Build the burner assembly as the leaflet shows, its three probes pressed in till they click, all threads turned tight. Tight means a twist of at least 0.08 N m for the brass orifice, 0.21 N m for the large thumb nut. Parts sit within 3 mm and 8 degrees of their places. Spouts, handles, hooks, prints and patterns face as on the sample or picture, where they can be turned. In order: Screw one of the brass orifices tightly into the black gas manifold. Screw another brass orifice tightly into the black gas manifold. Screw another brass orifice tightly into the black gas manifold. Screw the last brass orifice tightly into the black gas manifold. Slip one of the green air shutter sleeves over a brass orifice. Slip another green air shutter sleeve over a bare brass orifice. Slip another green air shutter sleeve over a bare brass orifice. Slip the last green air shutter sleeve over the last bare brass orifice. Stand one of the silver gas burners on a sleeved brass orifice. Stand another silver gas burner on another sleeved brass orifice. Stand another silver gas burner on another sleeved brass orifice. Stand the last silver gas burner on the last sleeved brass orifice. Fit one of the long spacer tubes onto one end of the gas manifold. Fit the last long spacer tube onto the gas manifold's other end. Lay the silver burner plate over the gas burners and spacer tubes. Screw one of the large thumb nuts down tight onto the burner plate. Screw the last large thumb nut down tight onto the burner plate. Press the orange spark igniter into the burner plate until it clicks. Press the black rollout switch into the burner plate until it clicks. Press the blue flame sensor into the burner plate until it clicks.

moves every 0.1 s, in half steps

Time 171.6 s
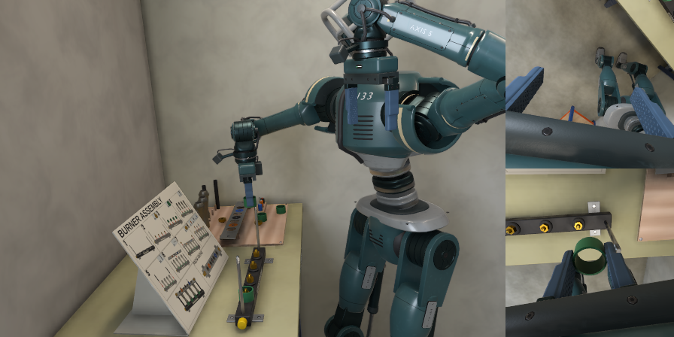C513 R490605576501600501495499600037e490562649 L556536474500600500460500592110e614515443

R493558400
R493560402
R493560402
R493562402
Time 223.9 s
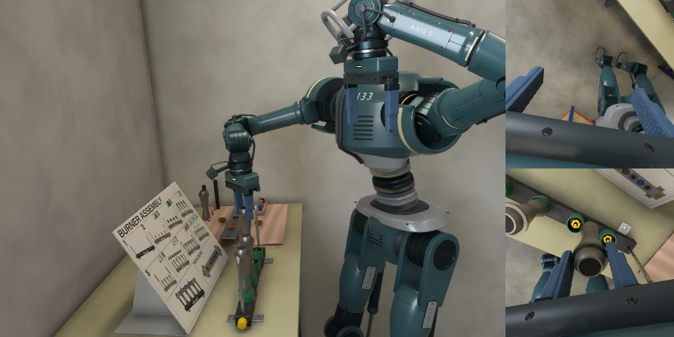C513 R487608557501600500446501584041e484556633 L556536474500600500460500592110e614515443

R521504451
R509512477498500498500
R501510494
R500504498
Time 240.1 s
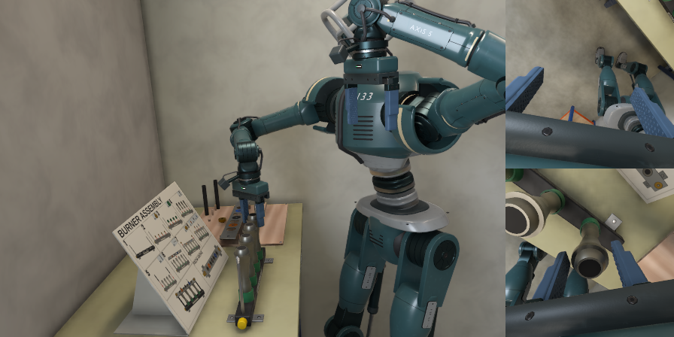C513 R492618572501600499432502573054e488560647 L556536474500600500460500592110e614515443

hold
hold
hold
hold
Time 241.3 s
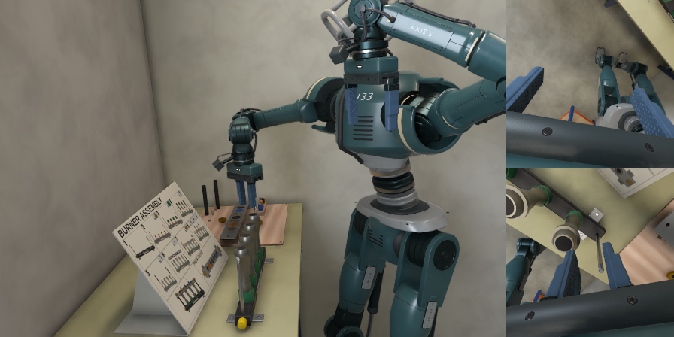C513 R487606583501600499432502573033e491553658 L556536474500600500460500592110e614515443

R457498605502500500500e552472589
R457500605e556476580
R458504608e560478572
R458506608
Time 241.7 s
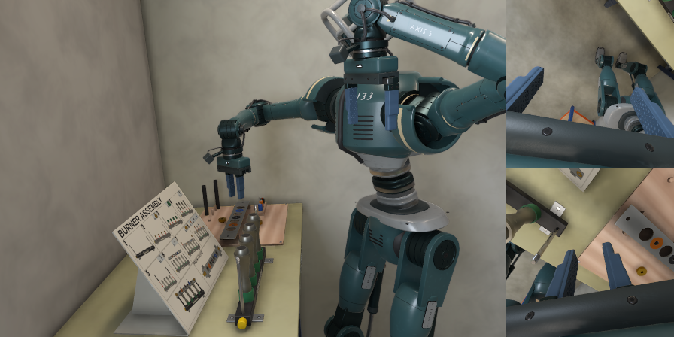C513 R479605602501600499431501573033e503548676 L556536474500600500460500592110e614515443

R459506606
R457506605
R457506605
R456506607
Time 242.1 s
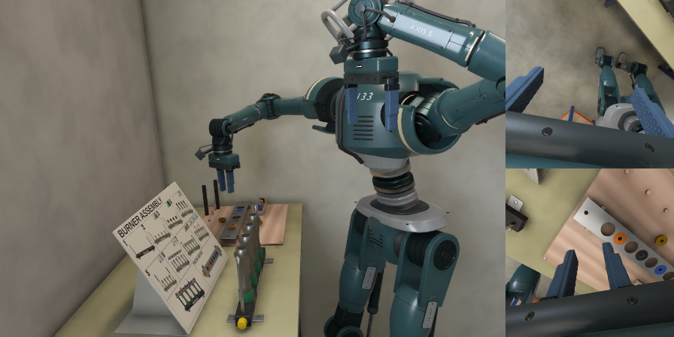C513 R469607628500600499432501573033e515544686 L556536474500600500460500592110e614515443

R459506606
R459506606
R457506603
R457506605
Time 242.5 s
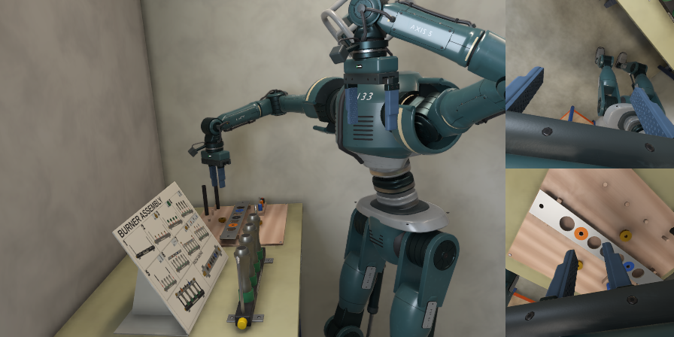C513 R461608648500600499432501573033e522542690 L556536474500600500460500592110e614515443

R457506605
R459506604
R459506604
R457506603
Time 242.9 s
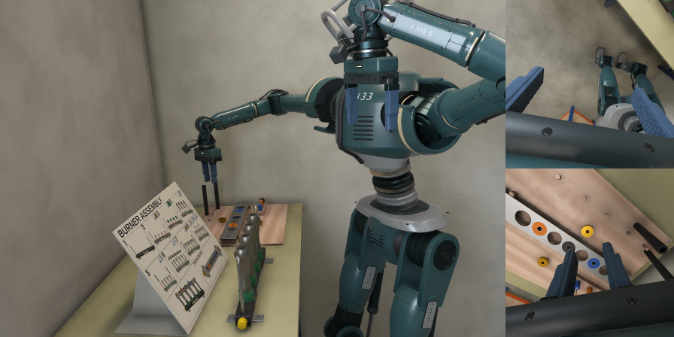C513 R452609671500600499432501573033e522542690 L556536474500600500460500592110e614515443

R457508603
R460508598
R465508585502500502500
R476514554
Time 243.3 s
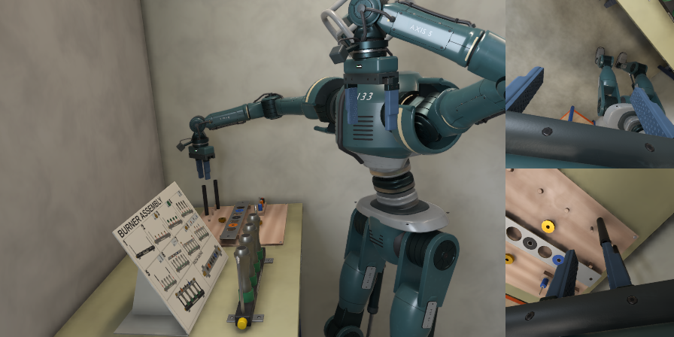C513 R442611695499600500432500573033e516545686 L556536474500600500460500592110e614515443

R489520524
R497516505
hold
hold
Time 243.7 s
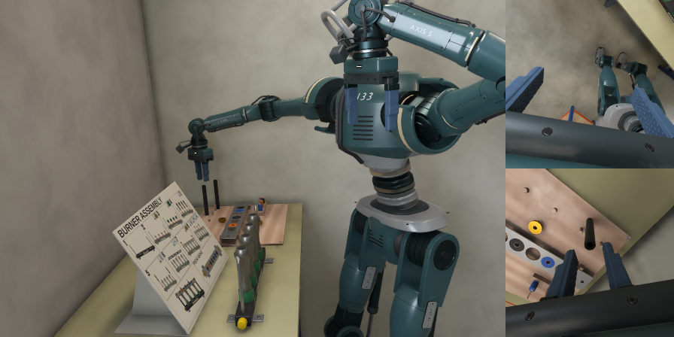C513 R441614698499600500432499573033e514546685 L556536474500600500460500592110e614515443

R498500500
hold
hold
R500512500e494496499
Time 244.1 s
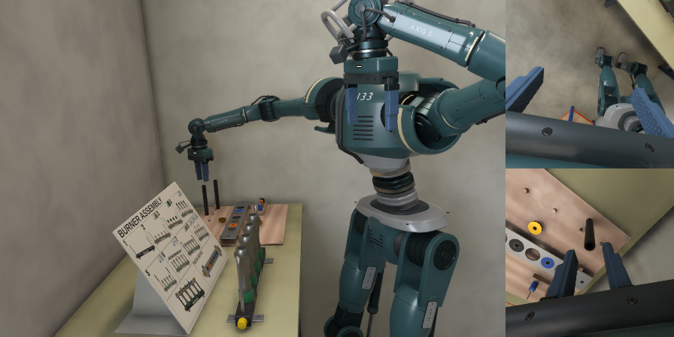C513 R441614698499600500432499573033e514546685 L556536474500600500460500592110e614515443

R500526500
R500538500498502500500
R500546500
R500540500500500500500
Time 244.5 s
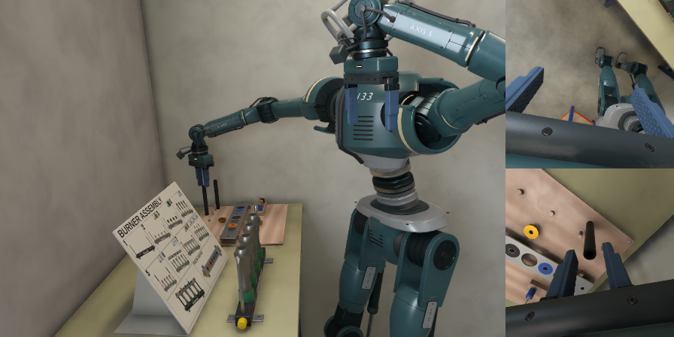C513 R441621698499600499432500574033e512548683 L556536474500600500460500592110e614515443

R500528500
R500516500
R500508500
R500502500
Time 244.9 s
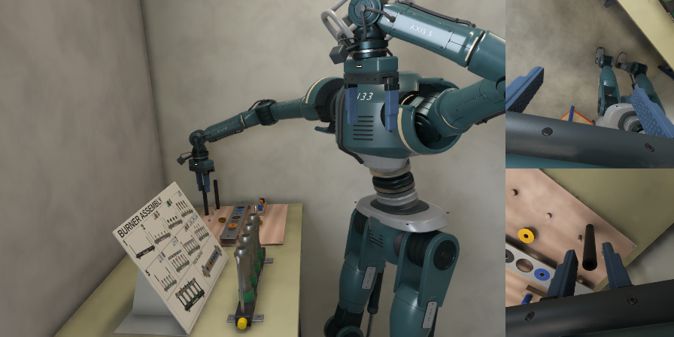C513 R441625698499600500432499573033e511549682 L556536474500600500460500592110e614515443

hold
R500500500500500500468
hold
hold
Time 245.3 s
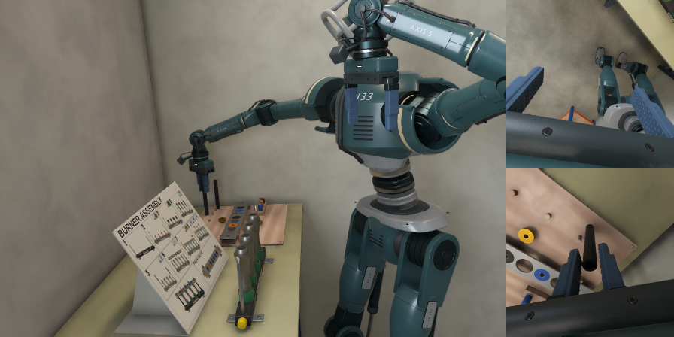C513 R441626698499600500432499573018e511549682 L556536474500600500460500592110e614515443

hold
hold
hold
hold
hold
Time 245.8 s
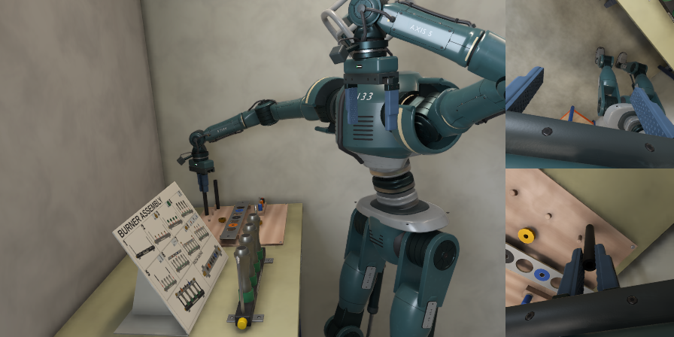C513 R441626698499600500432499573015e511549682 L556536474500600500460500592110e614515443

R500484500
R501464494
R506446475
R511442449
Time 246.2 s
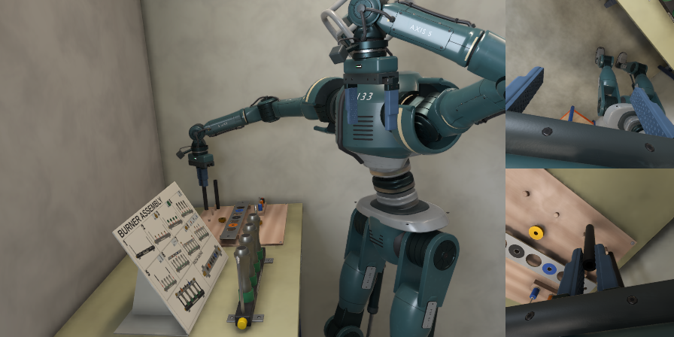C513 R441617694499600500432499573015e514547684 L556536474500600500460500592110e614515443

R515452421
R519468402
R521478394
R523478394
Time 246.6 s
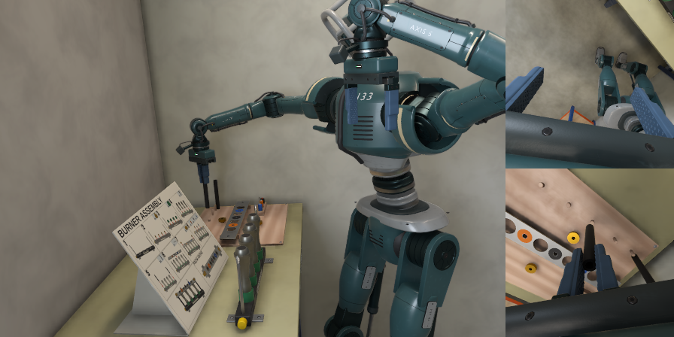C513 R446611673499600500432499573015e518543688 L556536474500600500460500592110e614515443

R521478392
R521478392
R521478392
R521478392
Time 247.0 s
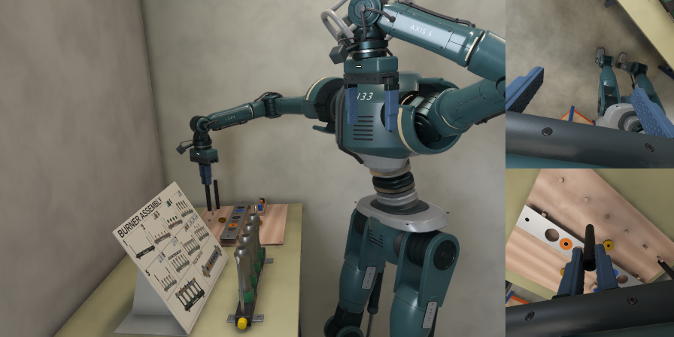C513 R450606650499600499432500573015e516544687 L556536474500600500460500592110e614515443

R521478392
R521478392e463502473
R521478392
R521478392
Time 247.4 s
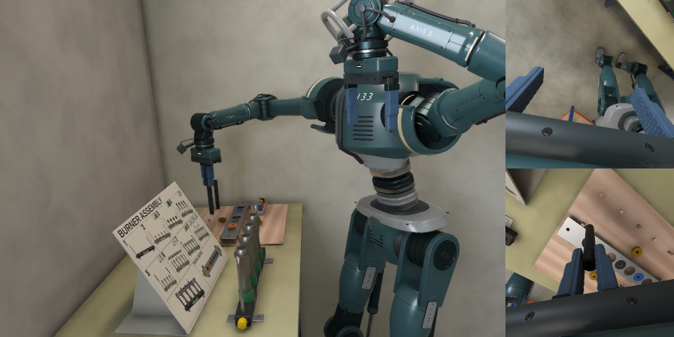C513 R455601627499600499432500573015e509545681 L556536474500600500460500592110e614515443

R521478392
R521476392500500500500
R521478392
R521478392
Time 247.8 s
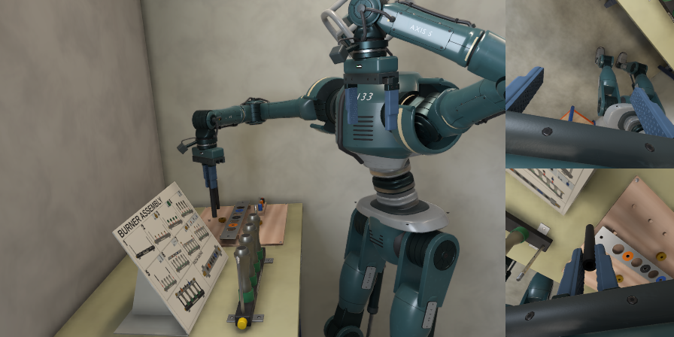C513 R460596604500600500432500573015e498546670 L556536474500600500460500592110e614515443

R521478392
R521478392
R523478393
R523478394e461490414
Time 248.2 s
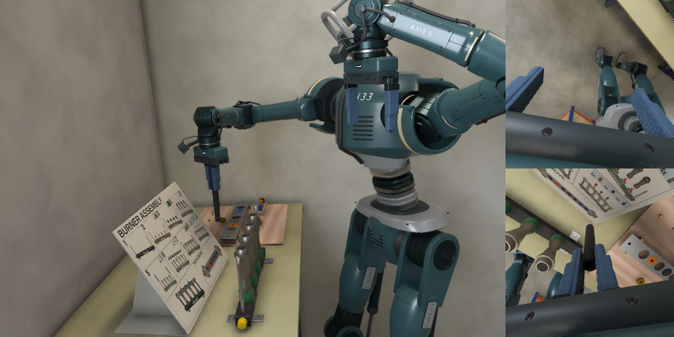C513 R464592584500600500432500573015e488547654 L556536474500600500460500592110e614515443

R521478394
R521478392
R523480393
R523478393
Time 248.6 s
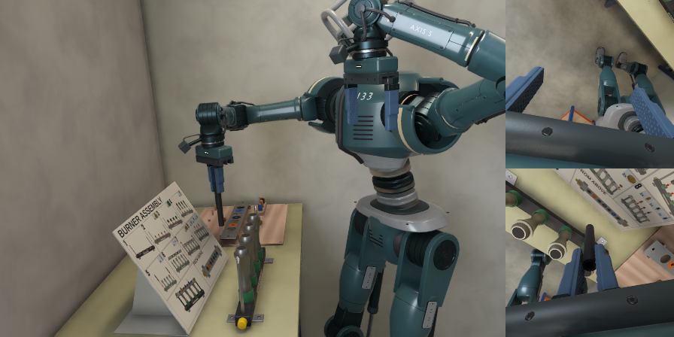C513 R469587558500600500432500573015e482545633 L556536474500600500460500592110e614515443

R523478393
R523478393498500500500
R523478393
R523478394
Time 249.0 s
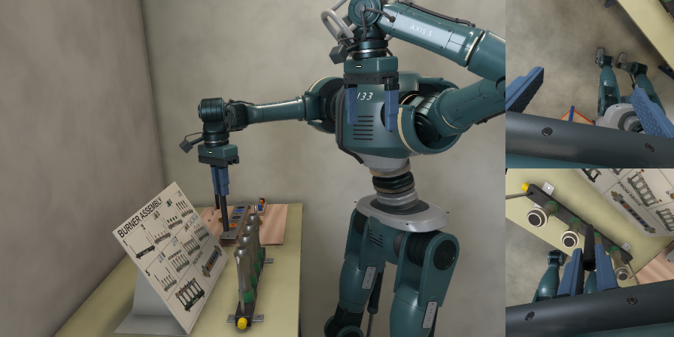C513 R474582535501600499432501573015e482542611 L556536474500600500460500592110e614515443

R523478394
R523478393
R523478393
R523478394
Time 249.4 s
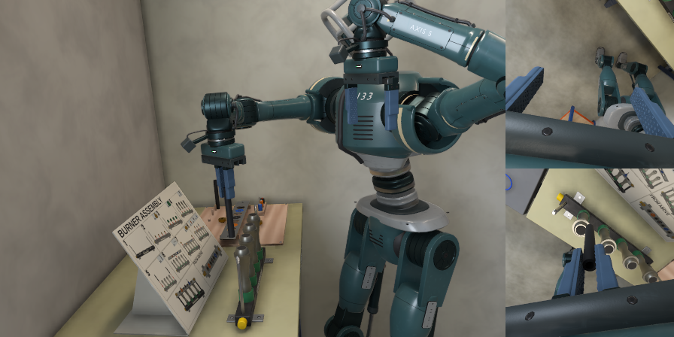C513 R478578512501600499432501574015e489537587 L556536474500600500460500592110e614515443

R521480402
R519484414
R510498445
R503510476
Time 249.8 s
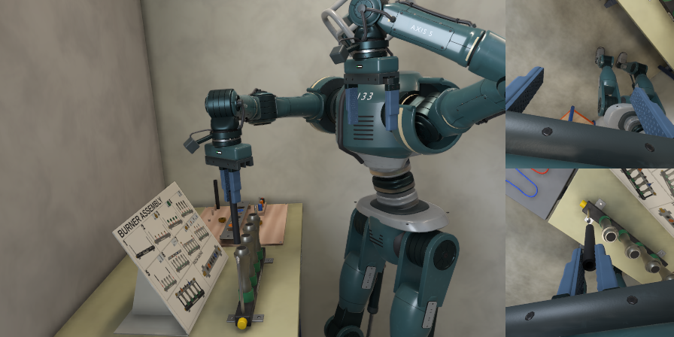C513 R482576496500600499432501574015e503532568 L556536474500600500460500592110e614515443

R497510493
R498506500
R500502500
hold
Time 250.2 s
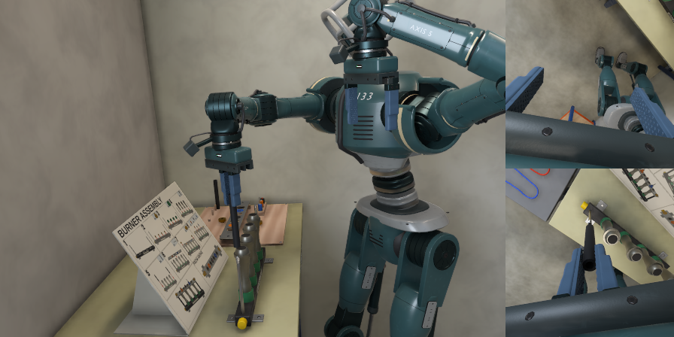C513 R482577496500600498432501573015e503533568 L556536474500600500460500592110e614515443

R500500500500500498500
hold
hold
R498512500500500502500
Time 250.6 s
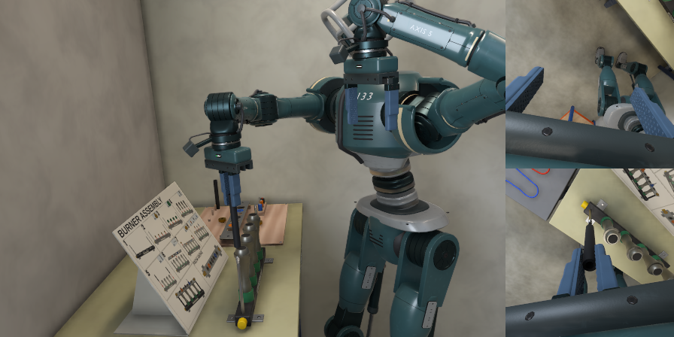C513 R482577496501600499432502573015e504533567 L556536474500600500460500592110e614515443

R498526500
R498532500
R500532500
R500530500
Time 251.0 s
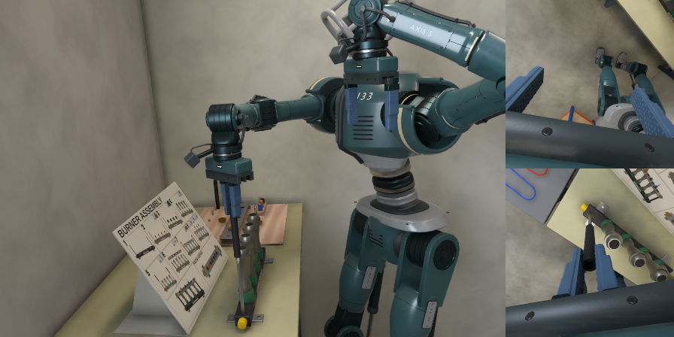C513 R481584496500600499432501573015e503536568 L556536474500600500460500592110e614515443

R500528500
R500524500
R500520500
hold
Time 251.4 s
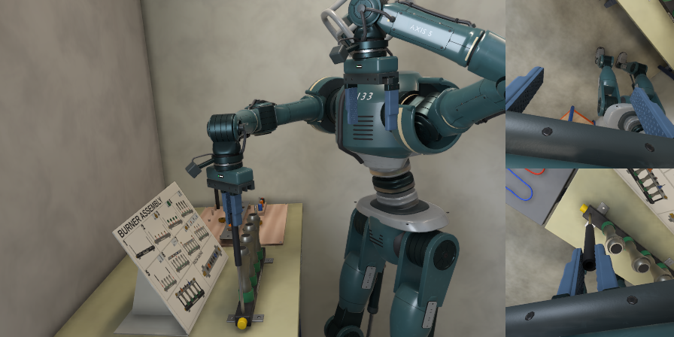C513 R481589496500600499432501573015e502539568 L556536474500600500460500592110e614515443

hold
R500500500
hold
R500504500
R500518500
R500538500
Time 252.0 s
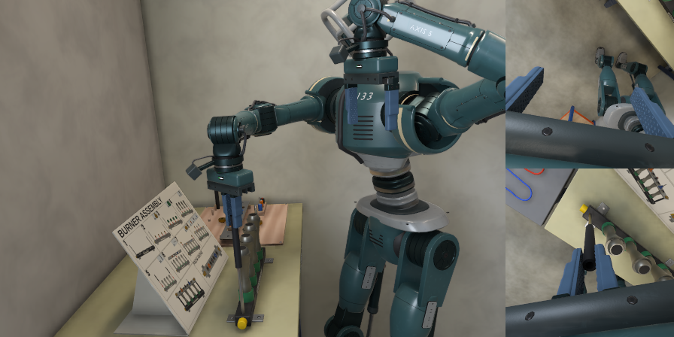C513 R481591496500600499432501573015e502540568 L556536474500600500460500592110e614515443

R500560500
R500576500
R500582500
R500580500500500502500
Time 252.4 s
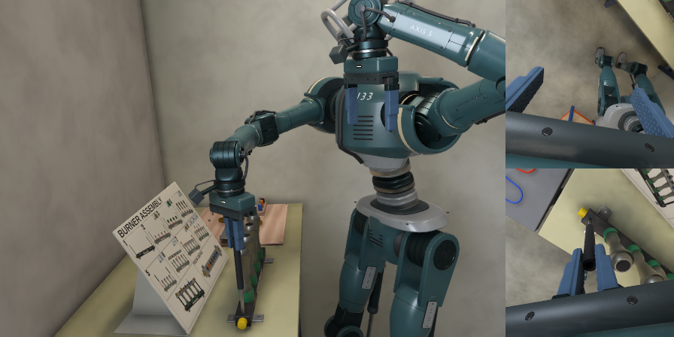C513 R481606496500600499432501574015e503548568 L556536474500600500460500592110e614515443

R500572500
R500562500
R500542500
R500524500
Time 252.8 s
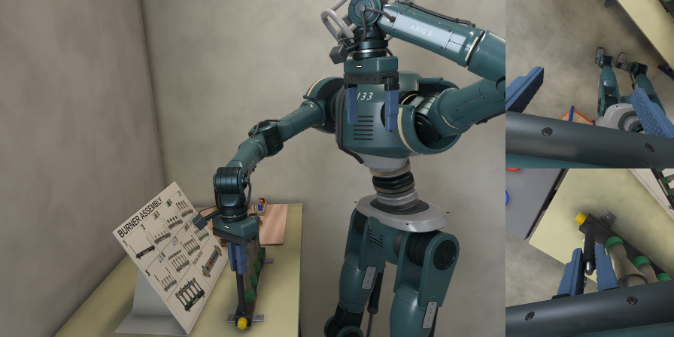C513 R481619496500600499432501574015e505554567 L556536474500600500460500592110e614515443

R500510500
hold
hold
R500502500500500498512
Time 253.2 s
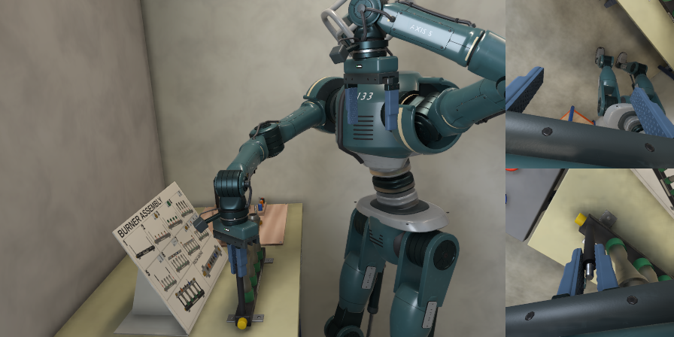C513 R481620496499600498432501574015e506555567 L556536474500600500460500592110e614515443

hold
hold
hold
hold
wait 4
